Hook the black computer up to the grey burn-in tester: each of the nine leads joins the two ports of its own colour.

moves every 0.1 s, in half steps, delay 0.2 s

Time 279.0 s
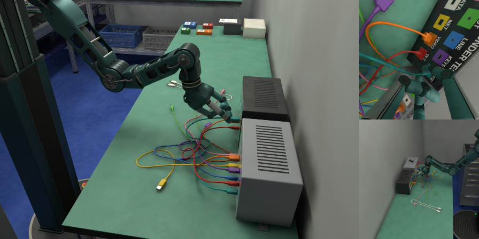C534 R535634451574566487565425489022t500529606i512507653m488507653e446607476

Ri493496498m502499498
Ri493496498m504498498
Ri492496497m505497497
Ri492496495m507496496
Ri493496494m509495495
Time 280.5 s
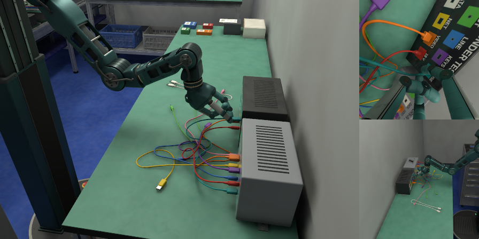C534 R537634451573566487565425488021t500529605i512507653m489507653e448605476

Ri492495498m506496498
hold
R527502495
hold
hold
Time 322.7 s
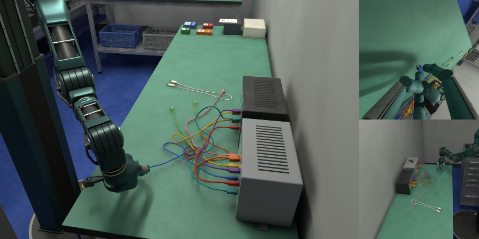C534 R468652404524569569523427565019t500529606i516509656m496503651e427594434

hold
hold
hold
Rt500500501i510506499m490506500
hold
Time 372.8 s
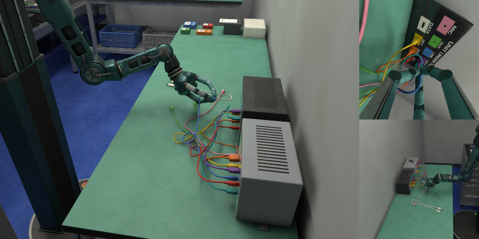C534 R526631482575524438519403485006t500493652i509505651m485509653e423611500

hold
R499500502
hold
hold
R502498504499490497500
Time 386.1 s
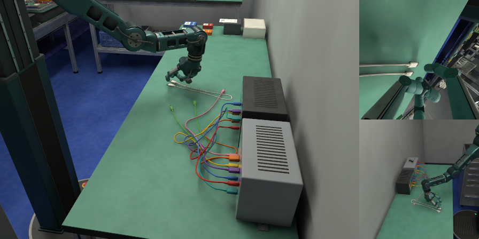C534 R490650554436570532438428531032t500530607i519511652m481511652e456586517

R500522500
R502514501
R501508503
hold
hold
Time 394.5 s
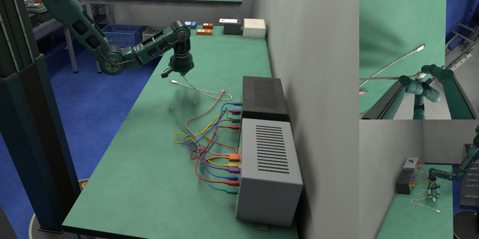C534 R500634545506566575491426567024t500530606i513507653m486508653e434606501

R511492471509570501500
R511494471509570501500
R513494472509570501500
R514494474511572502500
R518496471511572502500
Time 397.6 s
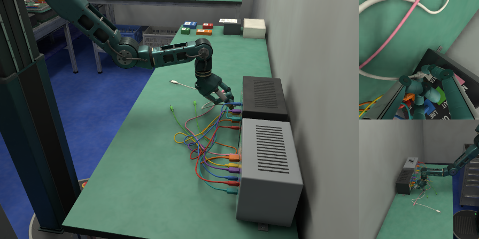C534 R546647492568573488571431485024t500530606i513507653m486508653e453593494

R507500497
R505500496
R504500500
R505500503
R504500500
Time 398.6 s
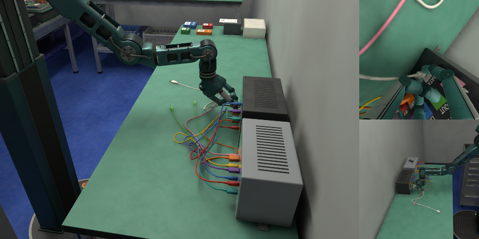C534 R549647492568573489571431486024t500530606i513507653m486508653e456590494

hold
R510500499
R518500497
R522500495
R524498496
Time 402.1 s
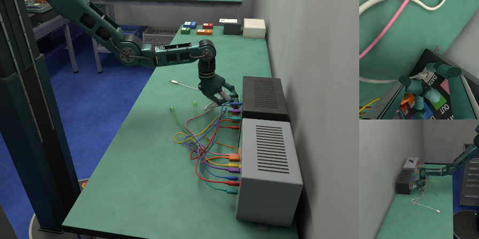C534 R546647493569571488570430487041t500530607i523513652m474515652e451595495

R496500502498500499500
Rm502499500
hold
hold
hold
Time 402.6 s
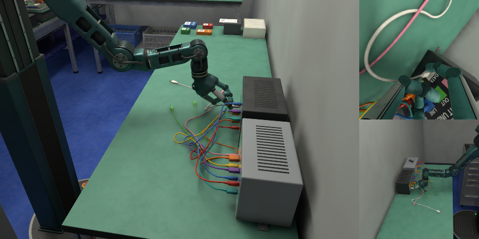C534 R543647494571569487568428488038t500530606i522513652m477513653e448597496

hold
hold
Ri491495500m508495500
Ri489494500m512493500
Ri490494500
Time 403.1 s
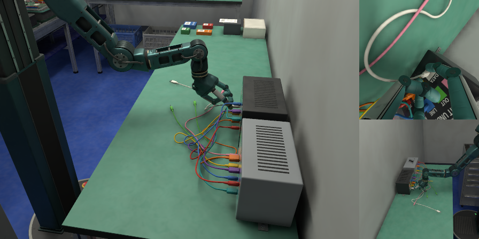C534 R543647494571569487568428488037t500530606i522513652m478513653e448597496

hold
Rm506496498
R500500500m507496498
Ri497498499m507496497
Ri496498498
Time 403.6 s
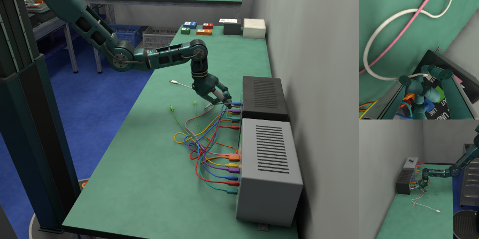C534 R543647494571569487568428488020t500530607i512507653m490506653e448597496

R500500500i495497498m502499498
Rt500499499i495497498m497501500
Rm494503501
Ri496498498m491505502
Rt500500501i499499499m490506503
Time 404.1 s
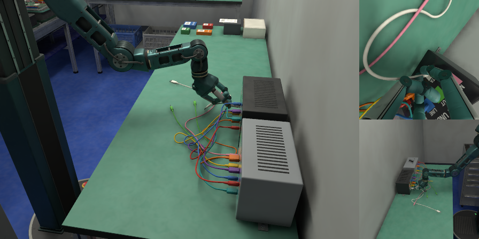C534 R543647494571569487568428488016t500529606i509505652m491505651e448597496

R503500499i502501500m492505503
R507498497i503502501m495503504
Rm501500503
R502500497m507496500
R500500496i503502502m507496497
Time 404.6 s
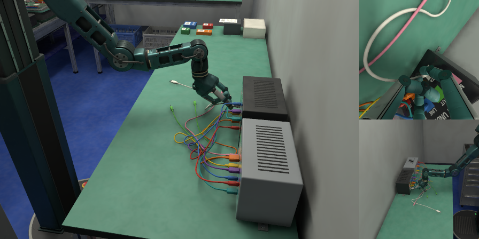C534 R543647493571569487568428488023t500529607i509505651m482510656e449597495

R503500495t500500499i504502503m512493493
R508500495t500500498i505503503
R516498493t500500499
R523498493i503502502
R530498490t500500501i502501502
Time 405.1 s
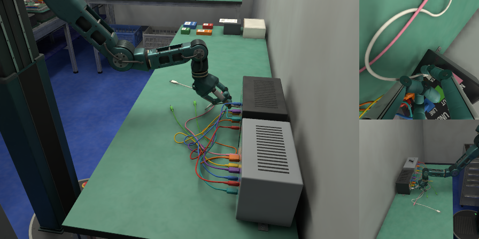C534 R543647493571570488569428488018t500529605i512507653m492505651e449596495

R529498488i500500501
R526494488
R525494490i498499499
hold
hold
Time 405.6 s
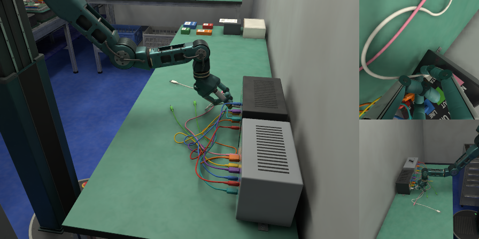C534 R544647493570571488570429488017t500529606i510506652m493504651e451595495

Rt500500499i500500501
Ri501500502
R519494493i501501503
R512494496
R507494497
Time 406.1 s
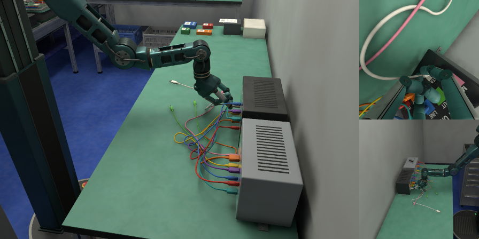C534 R544647493570570488569429488016t500529605i510506652m492504651e451595495

R498494499
R497496498t500500501i502501500
Ri502501499
R500498500i502501497
hold
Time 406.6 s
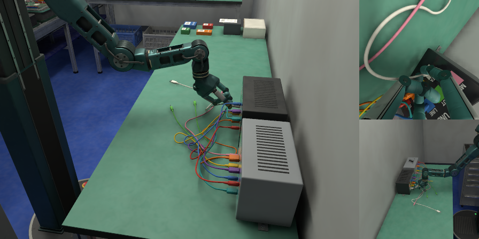C534 R544647492571569488568428488017t500529606i511506653m493504651e449597495

Rt500500499i502501498m499501500
Ri510506499m490506499
Ri511506499
Ri510506501m490506499
Rt500500501i501501502m492505501
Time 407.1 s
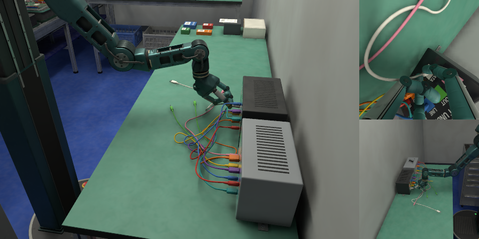C534 R544646492571569487568428488028t500529605i519511650m487507649e449597495

Ri497498502m496502502
Rm499501503
hold
hold
hold
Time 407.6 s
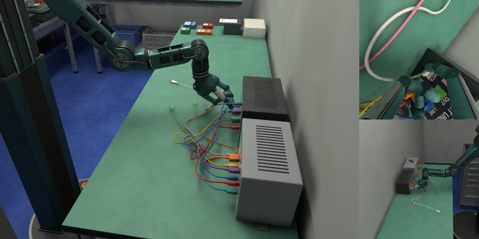C534 R544646493571569487568428488033t500529606i519511652m480511652e449597495

R483486504
R468470513
R465452530500490500500
R471440546500478500500
R490446565499454497500
R509462579499432497500
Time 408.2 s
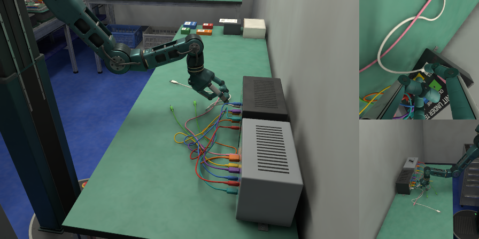C534 R538638497572569491569428491032t500529606i519511652m481511652e444600497

R520480581499424497500
R523498580502422497500
R522520582502422497500
R523536580502426497500
R517552567501444498500
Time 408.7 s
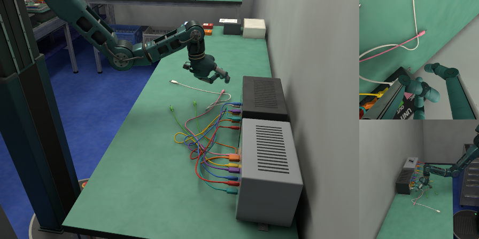C534 R540632518566567532561426530032t500529606i519511652m481511652e449597498

R511560550501468498500
R505554529501486498500
R501540510
R499522502
hold
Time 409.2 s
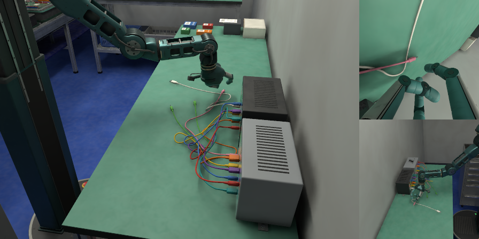C534 R544646535547566559541425551032t500529606i519511652m481511652e458588501

hold
R502514501
R502528504499502502500
R501532503
R502528501
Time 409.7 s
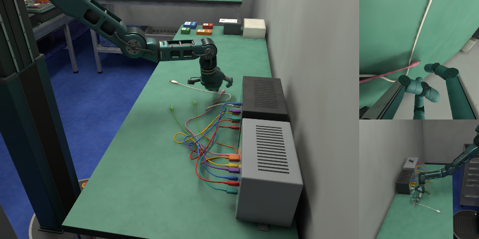C534 R543649535548566558541425551032t500529606i519511652m481511652e459587501

R501522498
R501512498
hold
hold
hold
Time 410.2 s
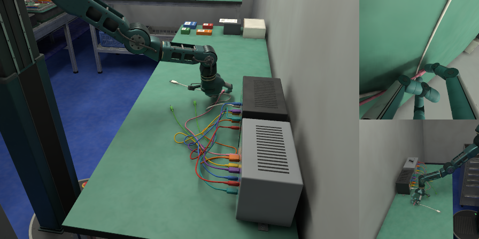C534 R544656535548566558542425551032t500529606i519511652m481511652e462584502

Ri488493499m512493499
hold
Ri487492497m513492497
Ri487493495m513493496
Ri483490492m516491493
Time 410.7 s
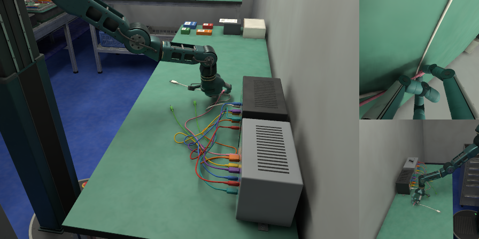C534 R544656535548566558542425551022t500529606i513507653m487507653e462584502

hold
hold
R499504502
Ri484491491
hold
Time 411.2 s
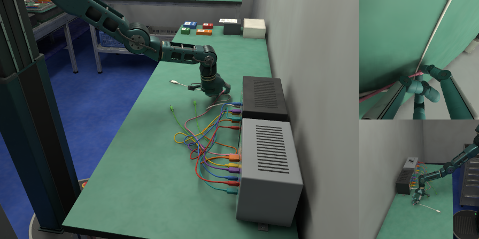C534 R544655535548566558542425551020t500529606i512507654m489506654e462584502

hold
R500484500
R499460497
R497434489500504500500
R492422476503512499500
R487420461503530499500
R481430448503550499500
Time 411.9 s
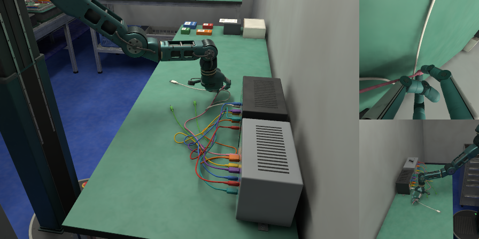C534 R543645533549566556543425550020t500529606i512507654m489506654e456590500

R480452442502562497500
R481474443502566497500
R484488447502566497500
R485494448502564497500
R487498449500564496500
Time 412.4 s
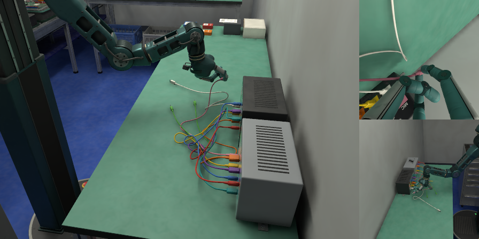C534 R539631518572564526560423521020t500529606i512507654m489506654e444600499

R491500447500562496500
R502506447499550497500
R518508452501536498500
R529508466500520500500
R531508481
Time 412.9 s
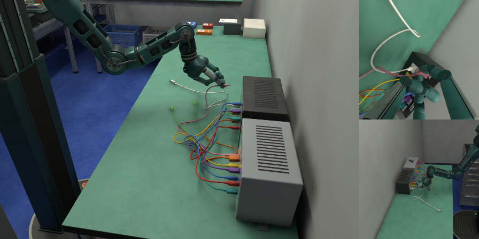C534 R538632503577561485560421488020t500529606i512507655m490506654e442601500

R519506493
hold
hold
hold
R507496500501502506500
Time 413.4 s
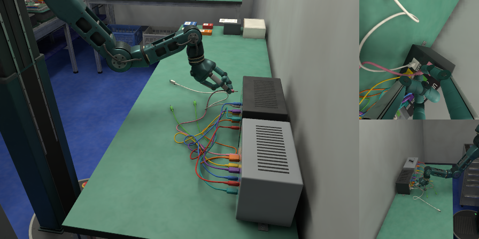C534 R543633499576562481560421484020t500529606i512507655m490506654e445599499

R515496498502506508500
R515496498503504507500
R510498499
R508498498500500500500
R508500498
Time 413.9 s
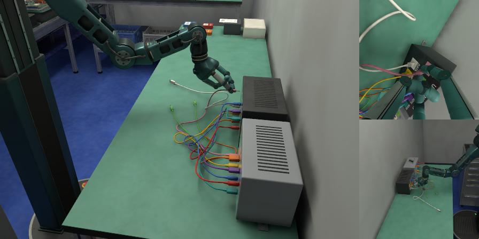C534 R545632498573565480563424482020t500529606i512507655m490506654e450596499

R508500498
R510500499
hold
hold
hold
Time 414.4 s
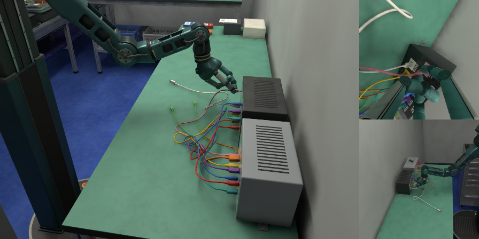C534 R547632498573565479563424482020t500529606i512507655m490506654e452594499

R511500497
R517500496
R522500495
R522500495
R525500494
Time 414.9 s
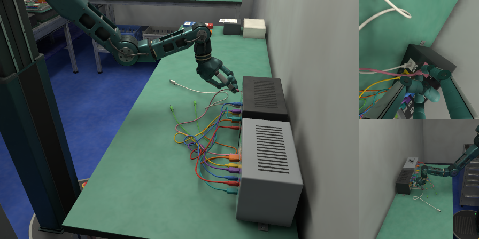C534 R548632498573565479563424482020t500529606i512507654m490506654e453593499

R529500495
hold
hold
R517500496
R509500496
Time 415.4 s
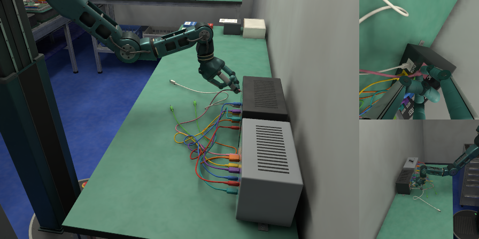C534 R549632498572566480563425482019t500529606i510506653m489506654e455591499

R509500496
hold
Rt500500499
hold
hold
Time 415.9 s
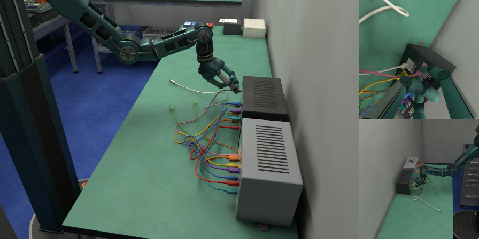C534 R549632498573565480563424482019t500529606i511506653m489506654e454592499

R517500496
R522500495
R525500494
R528500494
R533500492
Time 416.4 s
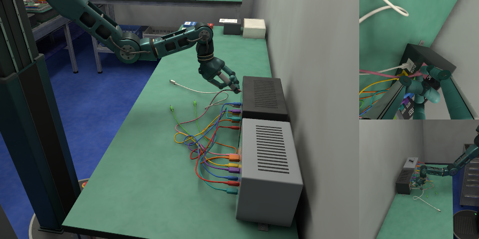C534 R549632498573566480563425482019t500529605i510506653m489506654e455591499

R536500492
hold
hold
R515498495
R505498496
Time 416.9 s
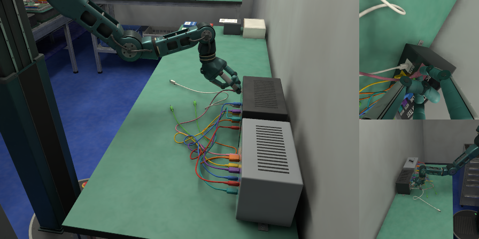C534 R551633498572566480563425482019t500529605i509505652m488507654e456590499

R505500496
hold
hold
R504498498
R503500499500498500500
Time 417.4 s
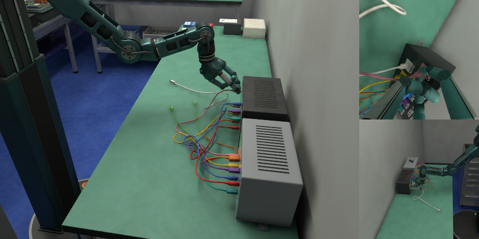C534 R550632498573565480563424482020t500529605i509505653m488507655e455591499

R503500499
hold
hold
Ri510506499m494503500
Rm491505500
Ri510506499m489506500
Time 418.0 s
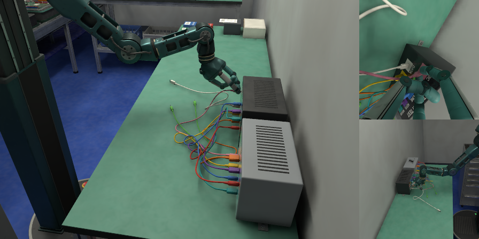C534 R550633498573566480563424482020t500529605i509505653m487507655e455592499

Rt500500501i509505500m494504500
Ri502501501m499500499
Ri499500501m503498500
Ri496498502m504498500
R500500500i495497502
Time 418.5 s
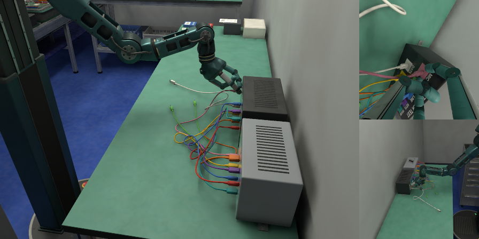C534 R551632498573565480563424482034t500529606i520512652m480512654e455591499

Ri495497502
hold
Ri499500500
Ri503502499
R497500501i504502498m499501499
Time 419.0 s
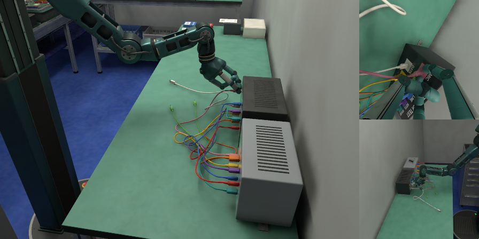C534 R551632498573565480563424483027t500529606i514508655m483510654e455592499

R486502503500496500500
R476504504500492500500m499501499
R471504505500488500500i502501500
R472504504500490500500
R483504501499494502500m499500499
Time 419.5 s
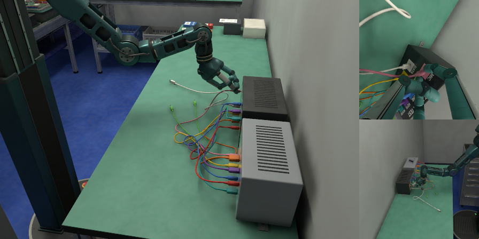C534 R547633499574565483564424485030t500529606i518510653m482510653e450595499

R494502501
R500500500500500500500
hold
Ri492495500m509495500
Ri490494500m510494500
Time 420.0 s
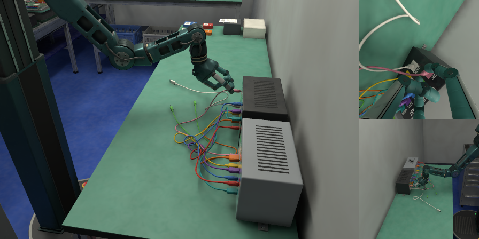C534 R544633499574566486565425488032t500529606i519511653m482511652e448597498

hold
hold
Rm503498499
Rm504498499
Ri499499499m505497499
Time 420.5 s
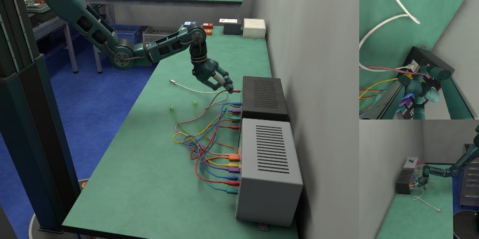C534 R544633499574566486564424488018t500529606i510506653m490506653e448597498

Ri498499499m506496498
Ri497498498m507496497
Rm507496496
Rt500500499i496498497m507496495
Ri495497497m506496494
hold
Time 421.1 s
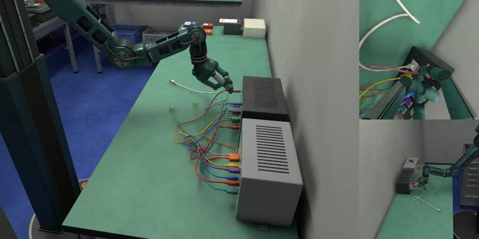C534 R544633499574565486564424488017t500529606i510506653m491505653e448597498

Ri494497497m507496494
R506500499
R511502497
R515500495t500500501i499500500m501499501
R519500496m502499503
R524498496i498499501m505497502
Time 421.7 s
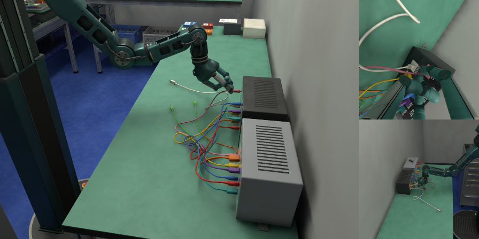C534 R545634499574566486565425488018t500529605i509505652m490506651e450596498

R528498496m505497501
Rt500500499
R531500496i496498499m503498499
hold
hold
